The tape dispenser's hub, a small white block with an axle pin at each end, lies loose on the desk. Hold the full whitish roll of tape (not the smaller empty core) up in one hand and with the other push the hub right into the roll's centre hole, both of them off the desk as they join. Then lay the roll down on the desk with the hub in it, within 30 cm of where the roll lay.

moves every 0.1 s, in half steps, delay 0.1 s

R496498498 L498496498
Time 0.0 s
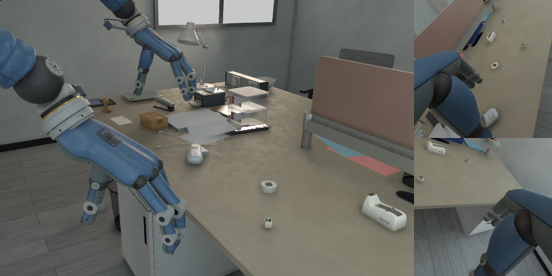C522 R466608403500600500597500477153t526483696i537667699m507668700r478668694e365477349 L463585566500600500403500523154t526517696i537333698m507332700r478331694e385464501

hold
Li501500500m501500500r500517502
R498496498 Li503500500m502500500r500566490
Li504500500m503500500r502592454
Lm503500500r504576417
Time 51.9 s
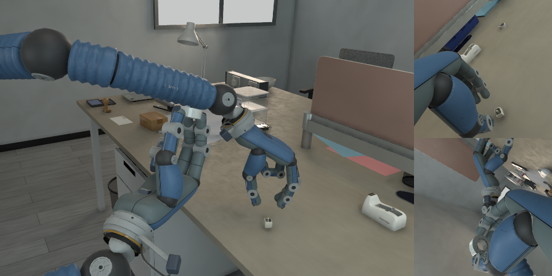C522 R491562423516409538537541583044t526539698i543610700m511609699r481568591e363625335 L546637476500600500400500492042t527459698i542392700m511391699r481435607e412535453

L496502500
hold
hold
hold
hold
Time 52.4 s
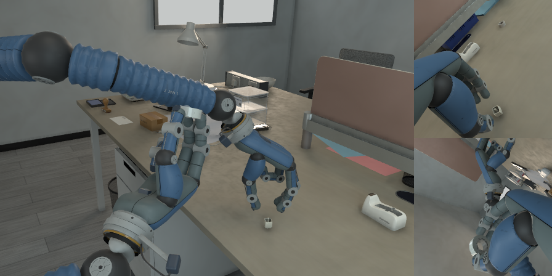C522 R491562423516409538537541583044t526539698i543610700m511609699r481568591e363625335 L546639476500600500400500491042t527459698i542392700m511391699r481435607e413536453

R498498500
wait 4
Rt503526493m499487496r500501499
hold
Rt503526494
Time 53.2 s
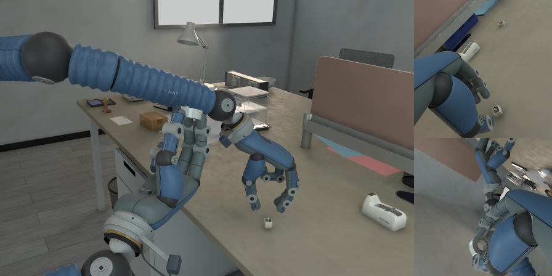C522 R491563423516409538537541583044t526540698i543610700m511609699r481569590e363625335 L546639476500600500400500491042t527459698i542392700m511391699r481435607e413536453

hold
Lt500499500i500501500m500501500
L496502494t500496500i500504500m500505500
L497512486i500504500
L497522478t500496500i500504500m500504500
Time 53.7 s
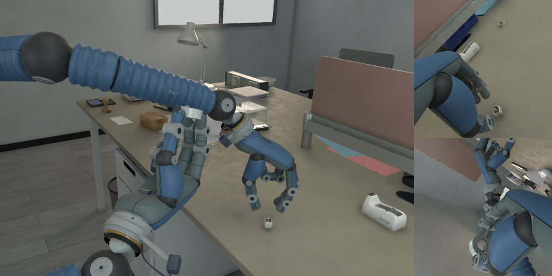C522 R491563423516409538537541583044t526540698i543610700m510609699r481569590e363625335 L546640476500600500400500491039t527458698i542393700m511393699r481435607e413536453

L497528476t499500500i500501500m500501500
L497530482500502500500
L498530490t500499500i500501500m500501500
L496528496t501494499i500503499m500503499r500500497
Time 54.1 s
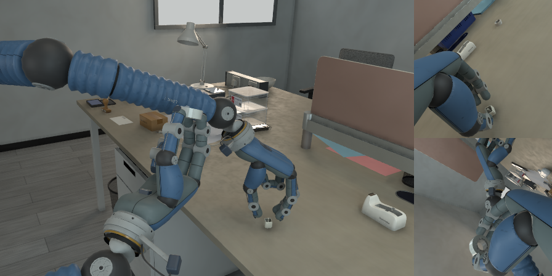C522 R491563423516409538537541583044t526540698i543610700m510609699r481569590e363625335 L547644472500600500400500492033t526456698i542396700m511396699r481435607e413540452

L496526498t500500501i500501500m501500500r500500499
L496516498t500499500m500501500
Lt500501501i500499501m500499501r500500502
L496500500i500499500
